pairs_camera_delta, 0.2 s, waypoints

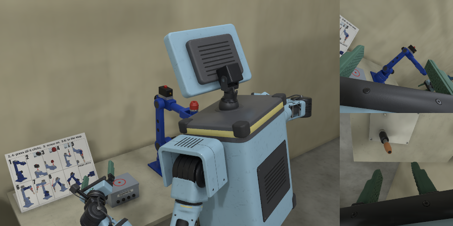R 332 103 1919, 2 66 75, -88 -35 33, 52. L -267 220 1310, -9 -56 82, 82 -51 -26, 110. Base. Camera 1133, -1 -92 -39

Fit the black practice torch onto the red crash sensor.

R: position x=+16 y=+41 z=+23 rotation rx=-0.3 ry=-10.5 rz=-13.5 | L: position x=+0 y=+1 z=+0 rotation rx=-0.2 ry=+0.0 rz=+0.0 | base forward=+0 left=+0 turn_left=+0.0
